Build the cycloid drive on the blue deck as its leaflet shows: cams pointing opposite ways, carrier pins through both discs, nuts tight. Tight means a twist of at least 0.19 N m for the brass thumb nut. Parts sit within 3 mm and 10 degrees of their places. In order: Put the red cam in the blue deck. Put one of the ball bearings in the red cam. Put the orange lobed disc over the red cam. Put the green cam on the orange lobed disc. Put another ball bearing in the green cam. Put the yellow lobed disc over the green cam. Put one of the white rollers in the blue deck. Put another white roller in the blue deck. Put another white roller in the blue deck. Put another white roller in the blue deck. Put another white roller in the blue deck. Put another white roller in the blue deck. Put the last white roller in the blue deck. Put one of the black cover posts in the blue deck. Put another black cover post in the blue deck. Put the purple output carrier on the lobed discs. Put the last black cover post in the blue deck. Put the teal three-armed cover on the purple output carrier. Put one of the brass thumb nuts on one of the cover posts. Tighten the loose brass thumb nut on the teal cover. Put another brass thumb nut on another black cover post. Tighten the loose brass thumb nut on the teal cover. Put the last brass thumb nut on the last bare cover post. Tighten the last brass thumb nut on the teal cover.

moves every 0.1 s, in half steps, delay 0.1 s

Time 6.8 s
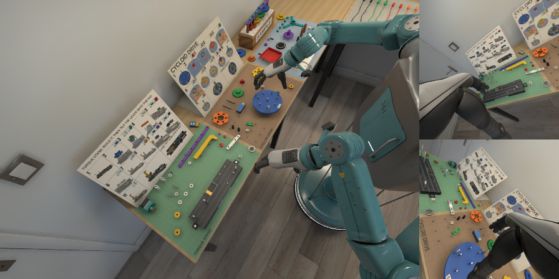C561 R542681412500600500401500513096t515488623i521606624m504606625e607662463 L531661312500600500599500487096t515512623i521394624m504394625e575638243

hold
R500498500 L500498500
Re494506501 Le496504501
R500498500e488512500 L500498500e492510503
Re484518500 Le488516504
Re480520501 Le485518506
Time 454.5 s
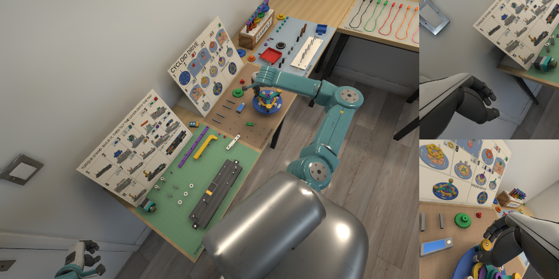C561 R530706430501600499477501597030t515524625i524569625m507570625e597663366 L376693255500600500563499423016t515469625i524437626m507437626e419649169

R500500502500396502500
R502500502498402502500
R500500502498402502500
R500500502500400500500
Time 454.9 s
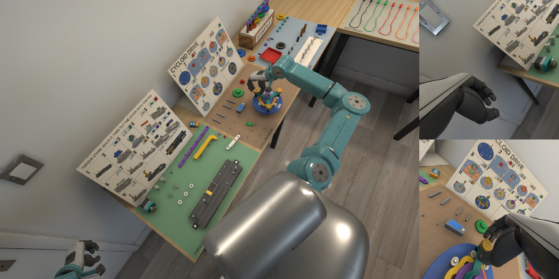C561 R530706430501600499418501557030t515524625i524569625m507570625e598664365 L376693255500600500563499423016t515469625i524437626m507437626e419649169

R500500502500398500500
R498500500500394500500
R498498500500388502500t500503500m500499500
R498498500500400502500t500507500i500496500m500495500
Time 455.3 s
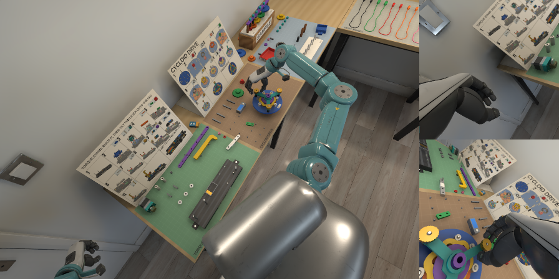C561 R530706430501600500401501484030t515524625i524569625m507570625e584656374 L376693255500600499563499423016t515469625i524437626m507437626e419649169

R498498500500422500500
R498500498500452500500t500506500i500496500m500495500
Rt500501500i500495500m500495500
Rm500495500
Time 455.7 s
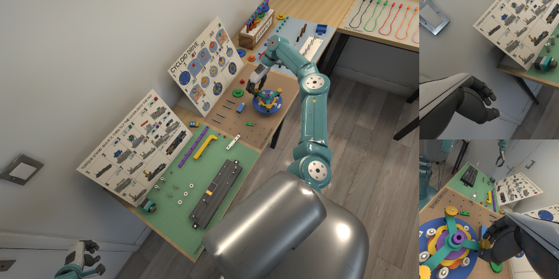C561 R530706430499600500415499448020t515529625i524564625m507564625e570654380 L376693255500600499563499423016t515469625i524437626m507437626e419649169

Rt500501499i500495500m500499500
Rt500506499i499500500m500499499
Rt500511497i499498499m500497498
Rt501514496i499497498m500495498
R502502500t501512497
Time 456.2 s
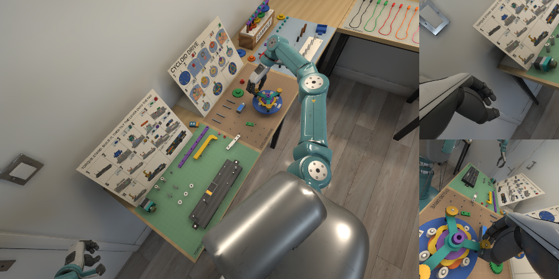C561 R530706430500600500415500448017t515530625i524563625m507563625e570654380 L376693255500600499563499423016t515469625i524437626m507437626e419649169

hold
Rt500511497
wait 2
R500500500500522498500
R500500502500550498500t501512497i499495499m499494498
R502500502500580500500t501513497
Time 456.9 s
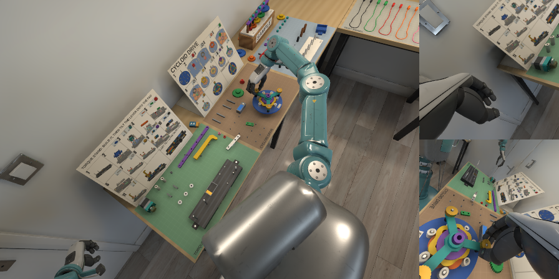C561 R530706430501600500409501458017t515530624i524562625m507563625e576654378 L375693255500600499563499423016t515469625i524437626m507437626e419649169

R502502500500600500500t502514496m499493497
R502500500502606502500i499493498e595548444
R500500500502606502500
R500502502500604502500t501513496
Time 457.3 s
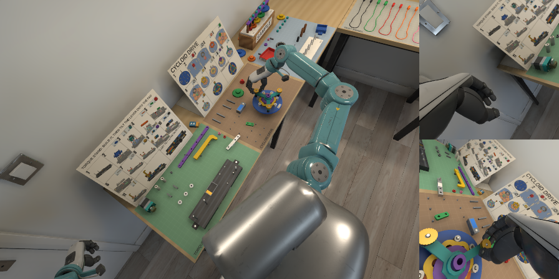C561 R530706430501600500403501526016t515531624i524563625m506563625e595663367 L376693254500600500563499423016t515469625i524437626m507437626e419649169

R500500502500600502500
R500500502500598502500e512508488
R500500502500600500500
R500500502500604500500
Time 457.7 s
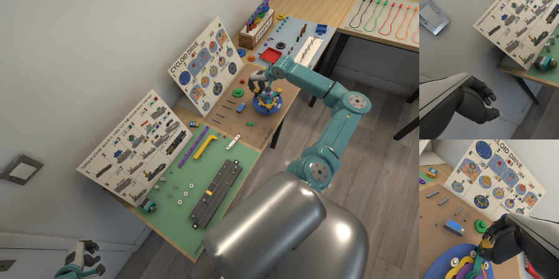C561 R530706430500600499444501583016t515531624i524563625m506563625e599664365 L376693254500600499563499423016t515469625i524437626m507437626e419649169

R500500502500608500500
R502500502502614500500
R502500502502618500500
R502500502500620500500
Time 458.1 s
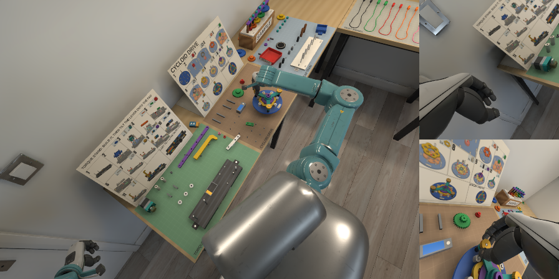C561 R530706430500600499520501598016t515531624i524562625m506562625e588658372 L376693254500600499563499423016t515469625i524437626m507437626e419649169

R502500502500618500500e401462545
R502500502500618498500
R502500502500618498500
R502500500500616498500t501513497i499496499m500496499
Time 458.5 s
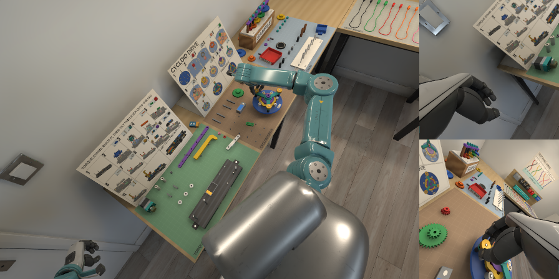C561 R530706430499600500587501549017t515530625i524561625m506561625e567652380 L376693254500600499563499423016t515469625i524437626m507437626e419649169

R502500500500596500500t501505499i500499500m500499500
R502500500500568500500t501500500i500501500m500501500e440494507
R502500500500520500500t501499500i500502500
R500500500500470500500t501499500i500502500m500502500
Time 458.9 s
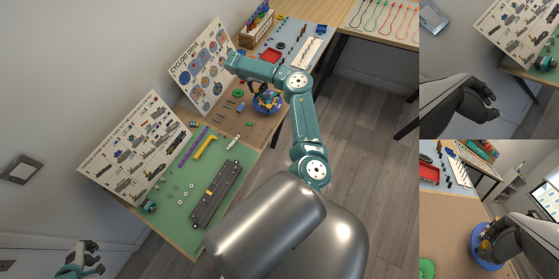C561 R530706430500600500600500490019t514528625i524562625m506563625e555651382 L376693255500600499563499423016t515469625i524437626m507437626e419649169

R502502502500424500500t501498500i500503500m500503500
R502502502500396500500t500495500i500505500m500505500
R500500500500386500500t500496499m500505500
R498500498500382502500i500503500
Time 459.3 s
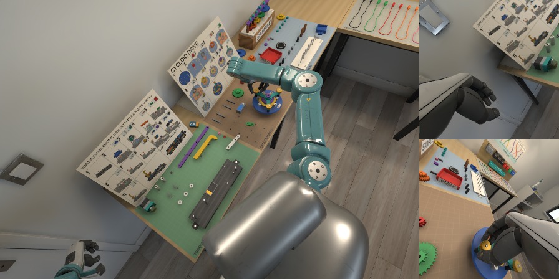C561 R530706430500600500589500546027t515524625i524566625m506567625e571653379 L376693255500600500563499422016t515469625i524437626m507437626e419649169

R498500498500382502500t500500499i500502500
R500500500500382502500t500501500
R500500500500382500500e588538449
R502500500500384500500
